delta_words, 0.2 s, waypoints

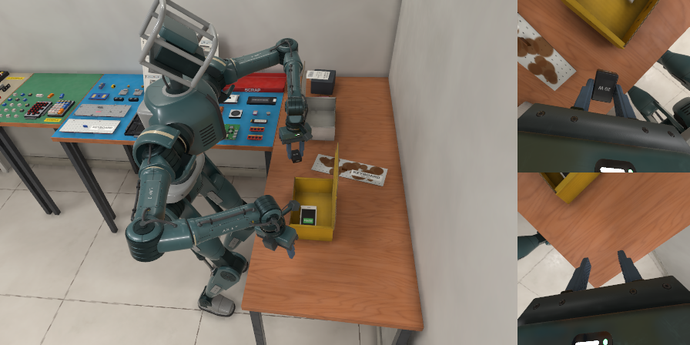R -7 956 646, 16 98 8, 83 -9 -56, 50. L 59 975 1085, -1 100 -6, -97 -3 -24, 35. Base. Camera 1099, -6 70 71, 100 8 0

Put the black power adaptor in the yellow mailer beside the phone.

R down 1 tipaway 0 L right 34 down 5 near 90 tipnear 4 cw 17 tipright 1 close 3 B500501500
